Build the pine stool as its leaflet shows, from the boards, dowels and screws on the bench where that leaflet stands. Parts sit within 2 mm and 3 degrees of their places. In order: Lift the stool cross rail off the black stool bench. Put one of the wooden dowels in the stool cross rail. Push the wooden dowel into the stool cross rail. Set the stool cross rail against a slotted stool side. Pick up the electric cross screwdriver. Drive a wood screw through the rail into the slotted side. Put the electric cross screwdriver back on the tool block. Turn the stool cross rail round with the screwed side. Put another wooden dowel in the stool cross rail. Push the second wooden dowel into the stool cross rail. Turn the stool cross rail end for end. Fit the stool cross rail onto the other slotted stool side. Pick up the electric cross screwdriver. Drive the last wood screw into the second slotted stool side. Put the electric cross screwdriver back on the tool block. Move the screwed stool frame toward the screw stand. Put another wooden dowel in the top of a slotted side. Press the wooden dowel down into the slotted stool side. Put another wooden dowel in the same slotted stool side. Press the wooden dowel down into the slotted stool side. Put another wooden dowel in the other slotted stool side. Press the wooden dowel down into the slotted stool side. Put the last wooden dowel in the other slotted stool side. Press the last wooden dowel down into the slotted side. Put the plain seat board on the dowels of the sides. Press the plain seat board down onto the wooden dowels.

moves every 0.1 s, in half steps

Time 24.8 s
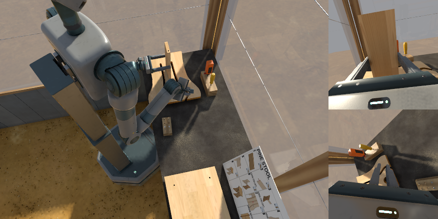C560 R524786442540581542465556425020e436767362 L492799518598500520520500402100e351765484

R398574450487466489500
R397572448481466495500
R396574446476464502500
R398576445467464511500
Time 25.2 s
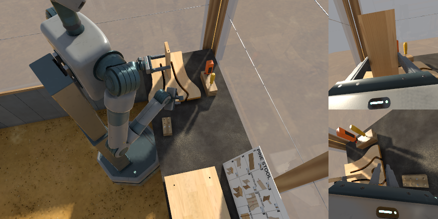C560 R506799433535584542485549414020e425761345 L492799518598500520520500402100e351765484

R402580445460466518500e514490460
R411582449454468524500
R421580453449470529500
R432576458450474530500
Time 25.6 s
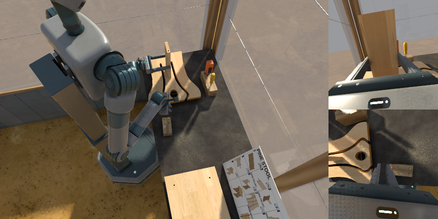C560 R491813425519595526498527404020e427761340 L492799518598500520520500402100e351765484

R444570463452476529500
R458560471461482524500
R470550480470486519500
R481536488482492513500
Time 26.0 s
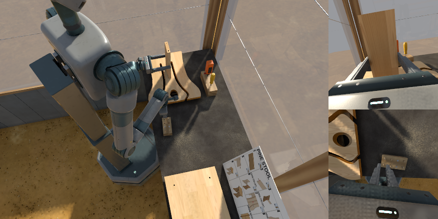C560 R484823420504600506506506400020e434764346 L492799518598500520520500402100e351765484

R489522493
R495512496
hold
hold
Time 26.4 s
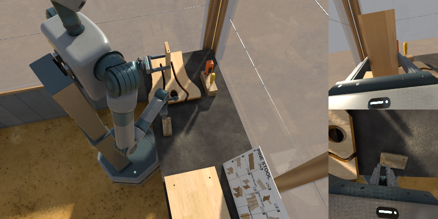C560 R482827419500600500508500400020e435764348 L492799518598500520520500402100e351765484

hold
hold
R500504500
R500512500
R498524501
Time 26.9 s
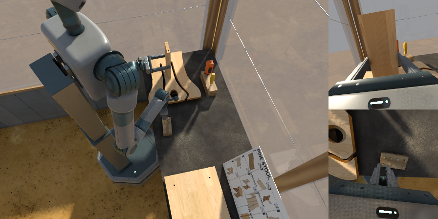C560 R482827419500600500508500400020e435764348 L492799518598500520520500402100e351765484

R498534501
R498540501
R499540498
R499530498
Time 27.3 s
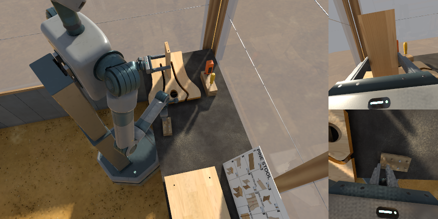C560 R482834419500600500508500400020e435764348 L492799518598500520520500402100e351765484

R499520498
hold
R499504498
hold
hold
